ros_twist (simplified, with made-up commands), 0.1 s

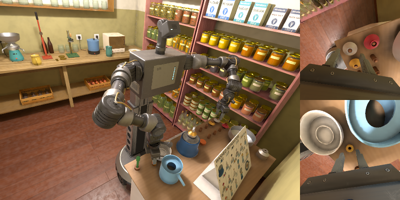R 425 -267 914, 4 9 -99, 90 -43 0, 35. L 394 435 930, 0 0 -100, 85 -53 0, 60. Base. Camera 817 -680 1685, -64 54 -55, 59 80 11

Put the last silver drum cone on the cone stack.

right_twist: {linear: {x: 0.000, y: 0.000, z: 0.000}, angular: {x: 0.00, y: 0.00, z: 0.00}}
right_gripper: {position: 0.035}
left_twist: {linear: {x: 0.001, y: -0.001, z: -0.040}, angular: {x: 0.00, y: 0.00, z: 0.00}}
left_gripper: {position: 0.060}
cmd_vel: {linear: {x: 0.000, y: 0.000}, angular: {z: 0.00}}
